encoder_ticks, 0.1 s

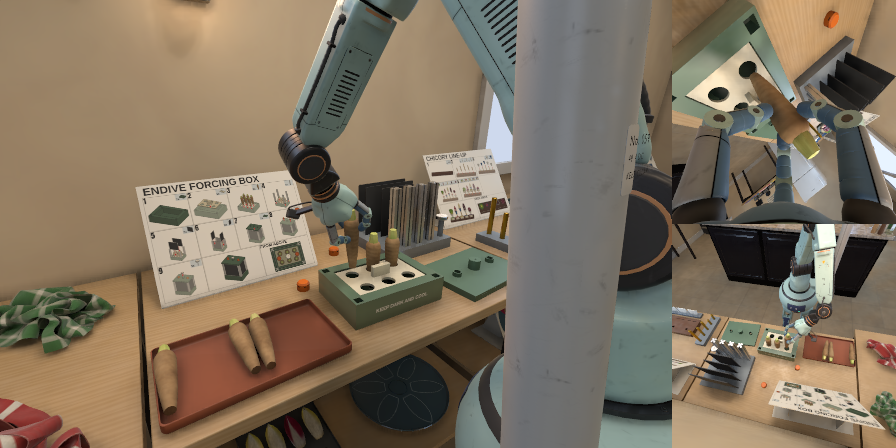R joints -22 20 123 -66 49 138, 433 2 182, 29 -59 -75, 35 -66 66, 33, tips 0 -23 145, 22 12 146, -22 12 146. Torso joints 274. Base. Camera -147 407 449, 80 -50 -34, -54 -84 0
1800,2281,3442,1293,2611,3621,33,0,-23,145,22,12,146,-22,12,146,274,0,0,2048

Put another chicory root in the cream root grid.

1800,2293,3439,1287,2615,3638,18,0,-23,146,9,11,141,-9,11,141,274,0,0,2048
